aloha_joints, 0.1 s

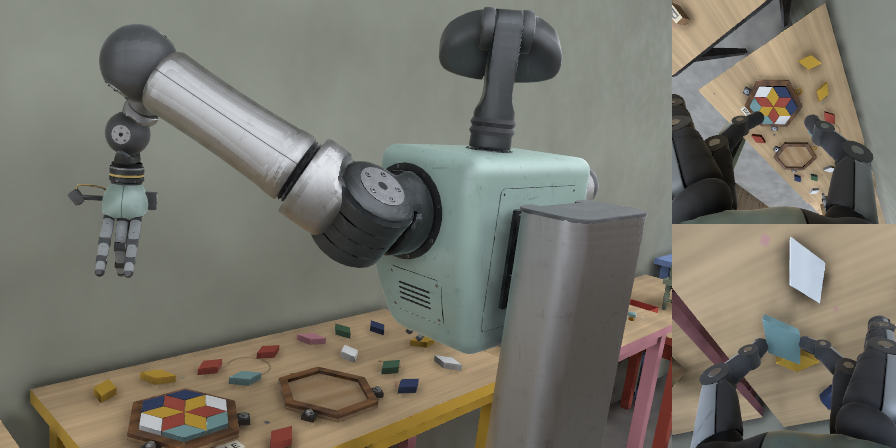R joints 94 74 -118 96 -66 -1 37, 449 -497 59, 0 0 -100, 28 96 0, 34, tips 0 -28 145, 23 94 137, 0 25 146, -23 94 137. L joints 128 38 -132 88 -75 30 -80, 582 317 303, 0 0 -100, 83 -55 0, 47, tips 0 34 145, 23 -103 129, 0 -31 147, -23 -103 129. Torso joints 836. Base. Camera -505 818 646, 72 -67 -20, -67 -74 10
[2.239, 0.655, -2.308, 1.534, -1.302, 0.525, -1.398, 0.37, 0.000, 0.034, 0.145, 0.023, -0.103, 0.129, 0.000, -0.031, 0.147, -0.023, -0.103, 0.129, 1.649, 1.286, -2.060, 1.667, -1.151, -0.025, 0.650, 0.27, 0.000, -0.028, 0.145, 0.023, 0.094, 0.137, 0.000, 0.025, 0.146, -0.023, 0.094, 0.137, 0.836, 0.000, 0.000, 0.000]

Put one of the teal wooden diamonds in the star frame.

[2.238, 0.654, -2.308, 1.532, -1.302, 0.525, -1.399, 0.37, 0.000, 0.033, 0.145, 0.023, -0.103, 0.129, 0.000, -0.031, 0.147, -0.023, -0.103, 0.129, 1.699, 1.282, -2.077, 1.788, -1.185, -0.051, 0.624, 0.16, 0.000, -0.021, 0.144, 0.023, 0.087, 0.141, 0.000, 0.016, 0.144, -0.023, 0.087, 0.141, 0.836, 0.000, 0.000, 0.000]
